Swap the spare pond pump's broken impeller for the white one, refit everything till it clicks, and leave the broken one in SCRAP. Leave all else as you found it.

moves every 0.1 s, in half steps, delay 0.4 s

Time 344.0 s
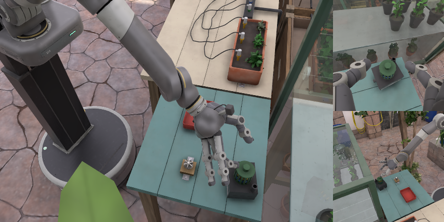C553 R544686350568559456446500416074t500450676i530624657m500547678r470624657e432581418

R514552489500500500500
R511546491
R508542494500500500500
R505540496
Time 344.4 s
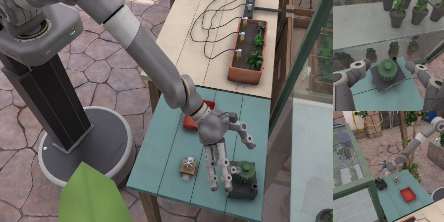C553 R547694348567560457446500416074t500450676i530624657m500547678r470624657e435587416

R503534498
R502528499
R502516499
hold
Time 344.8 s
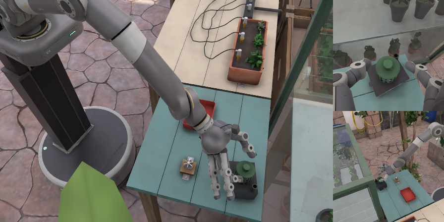C553 R549705346567560457446500416074t500450676i530624657m500547678r470624657e439597413

hold
hold
Rt500504500m500496500
Rt500505500m500495500
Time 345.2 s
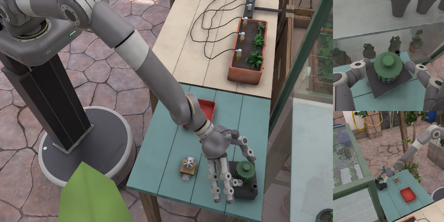C553 R550710346567560457446500416074t500450676i530624657m500547678r470624657e440602412

Rt500505500m500495500
Rt500505500m500495500
Rt500505500m500495500
Rt500505500m500495500
Rt500505500m500495500
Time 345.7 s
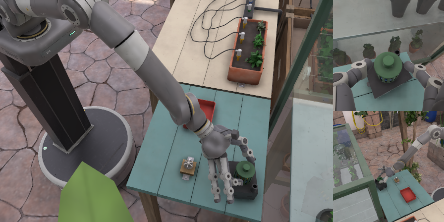C553 R550710346567560457446500416068t500453676i530624657m500544678r470624657e440602412

Rt500505500m500495500
Rt500506499i500499501m500491499r500499501
Rt500518496i500494505m500472492r500494505
Rt500530490i500493506m500456482r500493506
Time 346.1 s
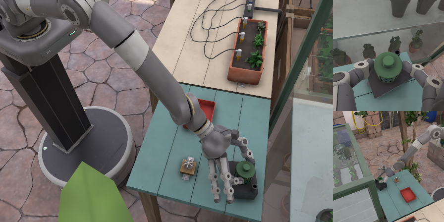C553 R550710346567560457446500416057t500458676i530624657m500538678r470624657e440602412

Rt500534488i500492506m500452478r500492506
R500490500t500535488i500492506m500451478r500492506
R500450500i500492506r500492506
R500410500i500492505r500492505
R495428504i500492505m500450478r500492505
R498480501i500492505r500492505
